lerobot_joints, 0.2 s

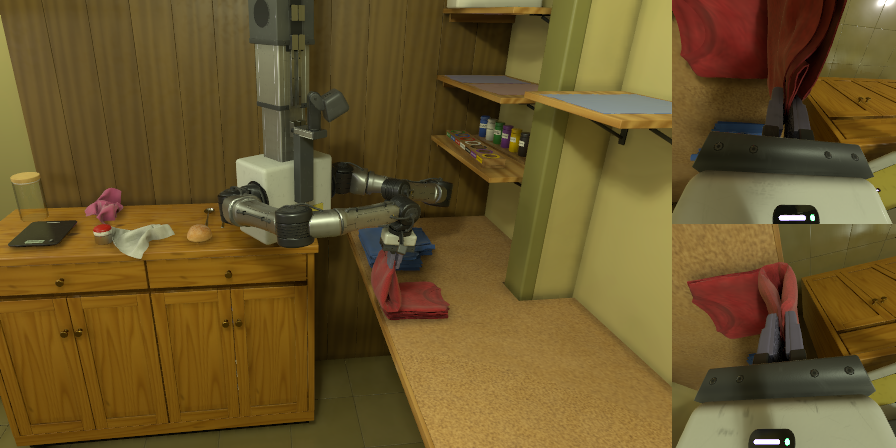R joints 99 11 -92 85 103 -96 -72, 513 14 205, -9 -7 -99, -56 -82 11, 8. L joints 81 42 -68 129 88 -92 45, 409 113 205, 14 -25 -96, -65 -75 10, 7. Torso joints 412. Base. Camera 1365 -1020 891, -67 63 -39, 68 74 2
{"right_j1.pos": 99.5, "right_j2.pos": 11.3, "right_j3.pos": -92.3, "right_j4.pos": 85.2, "right_j5.pos": 103.2, "right_j6.pos": -95.8, "right_j7.pos": -71.8, "right_grip.pos": 9, "left_j1.pos": 81.1, "left_j2.pos": 42.3, "left_j3.pos": -68.0, "left_j4.pos": 129.3, "left_j5.pos": 87.8, "left_j6.pos": -91.6, "left_j7.pos": 45.2, "left_grip.pos": 8, "t1.pos": 412.2, "forward.pos": 0.0, "left.pos": 0.0, "turn_left.pos": 0.0}

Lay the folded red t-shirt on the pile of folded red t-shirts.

{"right_j1.pos": 98.8, "right_j2.pos": 8.5, "right_j3.pos": -93.2, "right_j4.pos": 80.8, "right_j5.pos": 103.3, "right_j6.pos": -97.3, "right_j7.pos": -73.4, "right_grip.pos": 8, "left_j1.pos": 79.1, "left_j2.pos": 44.2, "left_j3.pos": -67.5, "left_j4.pos": 128.3, "left_j5.pos": 88.2, "left_j6.pos": -89.6, "left_j7.pos": 42.4, "left_grip.pos": 8, "t1.pos": 412.2, "forward.pos": 0.0, "left.pos": 0.0, "turn_left.pos": 0.0}
